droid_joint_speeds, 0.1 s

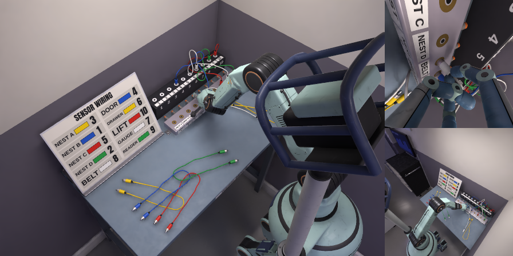R joints 2 38 110 -133 30 153, 611 -120 61, 65 -40 -65, 58 -29 76, 17, tips 0 28 100, 7 8 142, -10 7 143. Torso joints 287. Base. Camera -89 673 1240, 41 -43 -80, -72 -70 0

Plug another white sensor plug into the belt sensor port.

[0.01, -0.04, 0.01, 0.02, -0.02, -0.04, 0.88, 0.000, 0.000, 0.000, 0.000, 0.000, 0.000, 0.000, 0.000, 0.000, -0.001, 0.000, 0.000, 0.00]
